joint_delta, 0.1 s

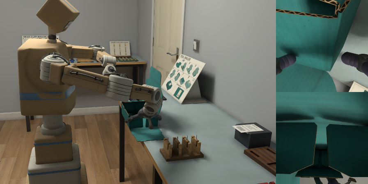R joints 84 40 -102 84 -34 29 -37, 456 -120 39, 2 77 -64, -100 2 0, 126, tips 0 -89 137, 0 86 139. L joints 84 35 -95 118 -44 -42 74, 471 83 76, 61 -42 -67, 2 86 -52, 64, tips 0 35 134, 0 -45 137. Torso joints 436. Base. Camera 82 -1463 589, 24 93 -27, 97 -24 2

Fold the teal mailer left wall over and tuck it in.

R499498499498500501499500t500502501i500498501 L549391473453344489620494t500499499i500507499 T501 B500500500
